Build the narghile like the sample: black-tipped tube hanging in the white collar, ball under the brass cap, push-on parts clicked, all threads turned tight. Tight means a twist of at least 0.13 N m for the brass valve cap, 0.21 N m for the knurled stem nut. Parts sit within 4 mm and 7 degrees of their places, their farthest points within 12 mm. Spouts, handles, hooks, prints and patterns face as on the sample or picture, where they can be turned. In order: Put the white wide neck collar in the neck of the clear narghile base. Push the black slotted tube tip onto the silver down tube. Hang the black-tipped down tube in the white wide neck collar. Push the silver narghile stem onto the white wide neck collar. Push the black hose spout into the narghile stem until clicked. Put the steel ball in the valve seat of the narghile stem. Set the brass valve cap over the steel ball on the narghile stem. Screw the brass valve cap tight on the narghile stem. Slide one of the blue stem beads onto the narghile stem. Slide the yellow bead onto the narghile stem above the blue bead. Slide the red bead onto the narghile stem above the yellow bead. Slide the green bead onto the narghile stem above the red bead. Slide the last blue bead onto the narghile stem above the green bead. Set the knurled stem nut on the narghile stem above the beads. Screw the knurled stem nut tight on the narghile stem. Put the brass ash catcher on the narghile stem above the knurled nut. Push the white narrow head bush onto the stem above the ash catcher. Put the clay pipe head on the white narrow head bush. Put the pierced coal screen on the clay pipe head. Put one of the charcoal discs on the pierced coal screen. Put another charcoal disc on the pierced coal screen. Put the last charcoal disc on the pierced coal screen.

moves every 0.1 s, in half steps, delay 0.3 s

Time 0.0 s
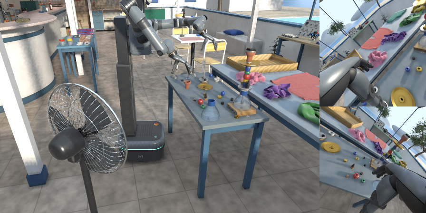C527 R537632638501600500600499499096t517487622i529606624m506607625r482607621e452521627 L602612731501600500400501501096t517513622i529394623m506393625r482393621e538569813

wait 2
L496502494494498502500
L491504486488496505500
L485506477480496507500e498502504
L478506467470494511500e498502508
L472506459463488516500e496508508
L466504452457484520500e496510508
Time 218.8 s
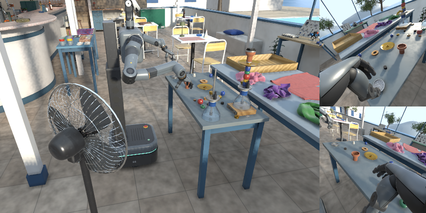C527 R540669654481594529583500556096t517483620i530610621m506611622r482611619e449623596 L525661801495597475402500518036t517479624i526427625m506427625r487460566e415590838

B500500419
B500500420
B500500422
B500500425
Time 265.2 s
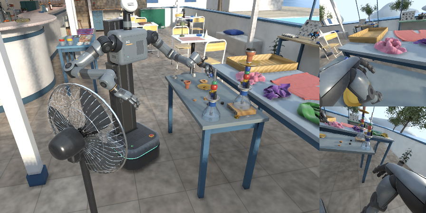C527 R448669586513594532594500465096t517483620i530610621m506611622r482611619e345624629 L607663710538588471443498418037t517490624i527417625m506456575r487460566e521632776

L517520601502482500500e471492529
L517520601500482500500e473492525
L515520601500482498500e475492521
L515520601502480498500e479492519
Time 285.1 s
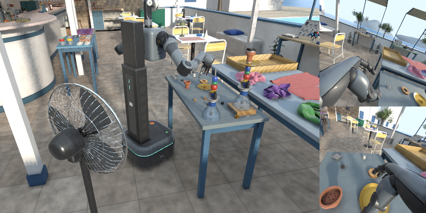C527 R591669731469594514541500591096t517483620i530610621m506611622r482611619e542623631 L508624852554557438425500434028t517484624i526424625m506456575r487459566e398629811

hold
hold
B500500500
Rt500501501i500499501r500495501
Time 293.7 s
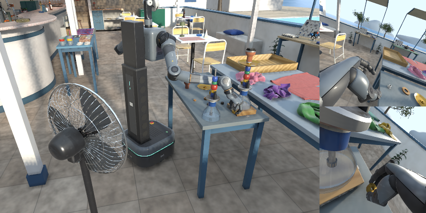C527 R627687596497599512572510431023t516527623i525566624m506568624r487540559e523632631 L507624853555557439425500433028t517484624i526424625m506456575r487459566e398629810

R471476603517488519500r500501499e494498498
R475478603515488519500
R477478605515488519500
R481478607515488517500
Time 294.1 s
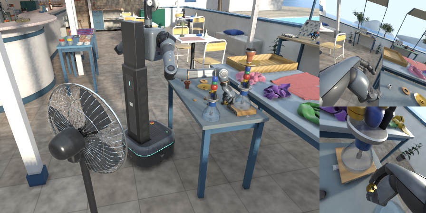C527 R618680616481595525574530439023t516527623i525566624m506568624r487541557e517629628 L507624853555557439425500433028t517484624i526424625m506456575r487459566e398629811

R483478607513486515500
R483476607511486516500
R483476607509486516500
R485476607509484514500e532504507
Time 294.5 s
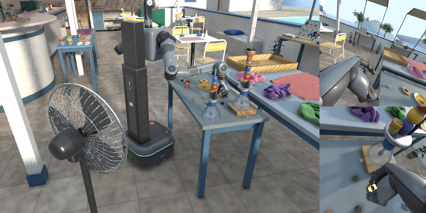C527 R612675639467589532574545450023t516527623i525566624m506568624r486542556e518630629 L507624853555557439425500433028t517484624i526424625m506456575r487459566e398629811

R485476609509484512500e536498504
R487474609506484510500e542482496
R487474607506484510500e549466488
R487474605504484510500e558466493
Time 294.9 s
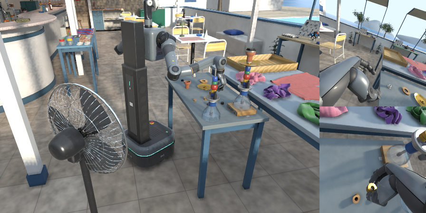C527 R608670663455583532574555462023t516527623i525566624m506568624r486542556e523631630 L507624853555557439426500433028t517484624i526424625m506456575r487459566e398629811

R487472607504482508500e564466499
R487470607504482506500e568466507
R487470607502482504500e571474519
R489468607502482502500e577464523
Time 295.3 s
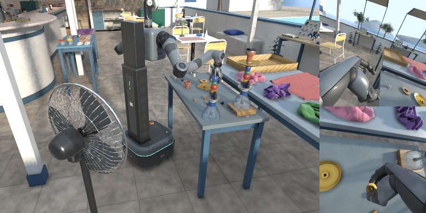C527 R605664686445579529574562473023t516527623i525566624m506568624r486542556e534626629 L507624853555557439425500433028t517484624i526424625m506456575r487459566e398629810

R489468607502482502500e577466531
R489468607502480500500
R489466607502480498500t504519495r500501500
R489464607502480496500e577468559
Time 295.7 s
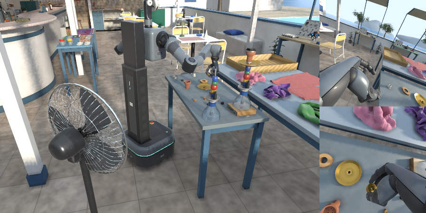C527 R601657709439577521575564484023t516527623i525566624m506568624r486542556e550618632 L507624853555557439426500433028t517484624i526424625m506456575r487459566e398629810

R487462607502478496500e573470565
R489460605502478494500e564488577
R487460607502478494500e560484583
R487460605502478492500e554480588
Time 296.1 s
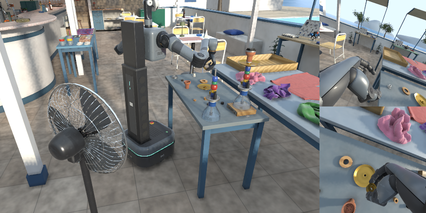C527 R599650732438578511578562496023t517528623i525567624m506568624r486543556e567613644 L507624853555557439426500433028t517484624i526424625m506456575r487459566e397629810

R487458605504478490500e548474588
R487456605503476488500e540480592
R487454603503476488500e534472593
R487454601505476486500e526468591
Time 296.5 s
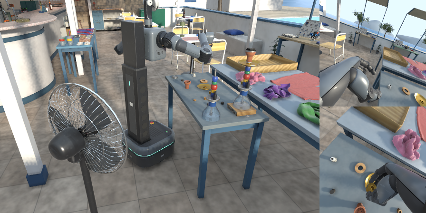C527 R596641755441581501581558510023t518528623i525567624m506568624r486543556e581609662 L507624853555557439426500433028t517484624i526424625m506456575r487459566e398629810

R486452599505474484500e516476591
R484450599507474484500e508480596
R484450599509474484500t501518495e502478592
R484448597509474482500e498472584
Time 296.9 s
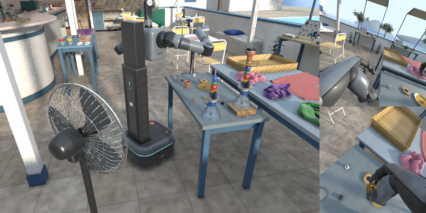C527 R593632777450586492583550527023t518528623i525567624m506568624r486543556e588603683 L507624853555557439426500433028t517484624i526424625m506456575r487459566e398629811

R484446595511472481500
R484444593513472479500
R484442591515472479500
R486442587517472481500
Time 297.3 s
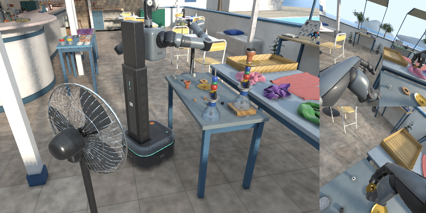C527 R590621798464593488581537546023t517527623i525567624m506568624r486543556e589597703 L507624853555557439426500433028t517484624i526424625m506456575r487459566e397629810

R486442581519472481500
R485442575519474481500
R489446565519476485500
R490454552517480487500
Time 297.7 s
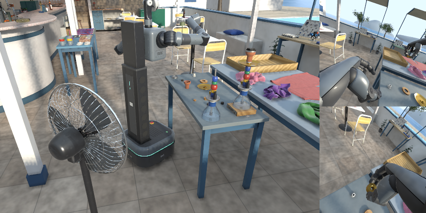C527 R588608818481598492573520566023t516527623i525567624m506568624r486543556e586590719 L507624853555557439426500433028t517484624i526424625m506456575r487459566e398629811

R494468534514486491500
R497478520510492496500
R500488508504496498500
hold
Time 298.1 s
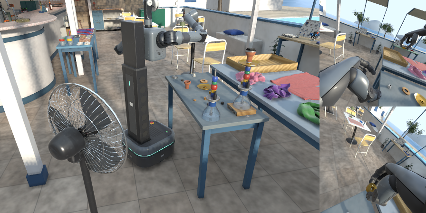C527 R585597832493600501562503579023t516527623i525567624m506568624r486543556e583585727 L507624853555557439426500433028t517484624i526424625m506456575r487459566e398629811

hold
B500500501
B500500509
B500500524
R498500500 L498500500 B500500542
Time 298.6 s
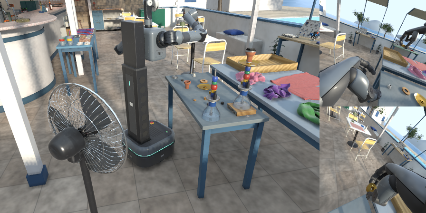C527 R585595834495600504560500580023t516527623i525567624m506568624r486543556e582584728 L507624853555557439425500433028t517484624i526424625m506456575r487459566e398629811

R494500504 L494500502 B500500556
B500500564
L496500500 B500500568
Rt503519495 B500500566
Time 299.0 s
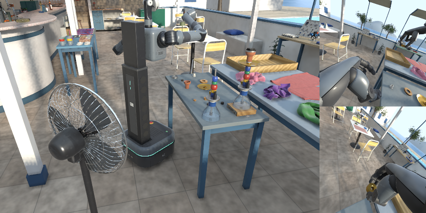C527 R578595841494600504555500584023t516527623i525567624m506568624r486543556e581584736 L499624855558558443430500429028t517484624i526424625m506456575r487459566e392629806

R500498498 B500500560
B500500549
R502500498 B500500536
R504500498 B500500519
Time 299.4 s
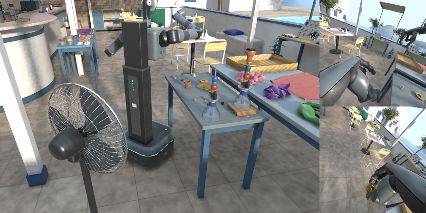C527 R551595861494600502537500593023t516527623i525567624m506568624r486543556e575584759 L470624859569557455445500416028t517484624i526424625m506456575r487459566e376629789

L506498500 B497500505
R508498498 B487500498
R504498496 B473500498
R496494490502500500500 B460500500
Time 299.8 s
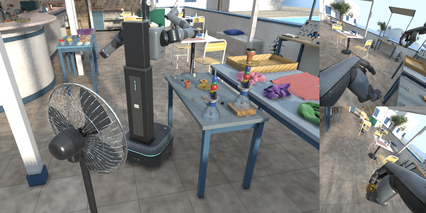C527 R533595870494600501526500597023t517527624i525567624m506568624r486543556e570584771 L453624858574557464456500410028t517484624i526424625m506456575r487459566e368629778

B451500501
B444500502
B440500502
B440500502
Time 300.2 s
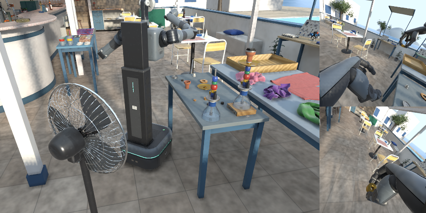C527 R530596861493600501526501597023t517527624i525567624m506568624r486543556e566584761 L451624850573557463455500411028t517484624i526424625m506456575r487459566e364629770

B444500502
B451500501
B461500501
B474500500
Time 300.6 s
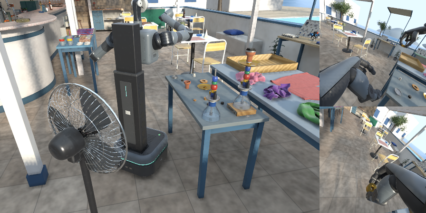C527 R518595837493600502526500597023t517527624i525567624m506568624r486543556e554584738 L438624826573557464456500410028t517484624i526424625m506456575r487459566e352629746

L504504506 B487500500
B497500498
B501500493
B501500486
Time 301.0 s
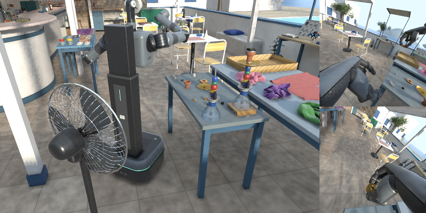C527 R509595821494600502525499597023t517527624i525567624m506568624r486543556e546584723 L429623810574557464456501410028t517484624i526424625m506456575r487459566e344629730

B500500478
L502496496 B500500472
R502498496 B500500466
R504500500 B500500461
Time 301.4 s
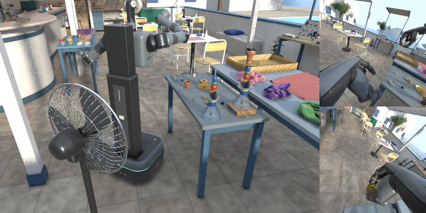C527 R511596821494600502527500596023t517527624i525567624m506568624r486543556e546584721 L432624810573557463454500411028t517484624i526424625m506456575r487459566e345629731

B500500456
B500500451
L502500498 B500500446
B500500441
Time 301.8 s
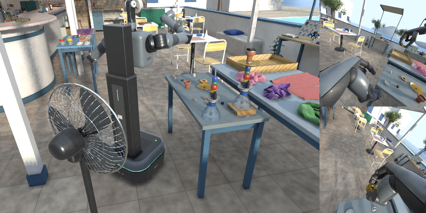C527 R526595812494600502537500593023t517527624i525567624m506568624r486543556e551584710 L446624810569557456446500416028t517484624i526424625m506456575r487459566e351629741

R502500498 B500500437
B500500433
B500500429
R500498498 B500500425
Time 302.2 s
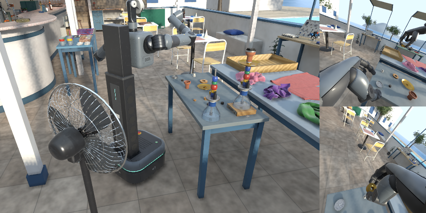C527 R548595797494600503551500586023t517527624i525567624m506568624r486543556e556584692 L469624808561557445433500426028t517484624i526424625m506456575r487459566e364629755

B500500422
B500500419
B500500417
L500498498 B500500416
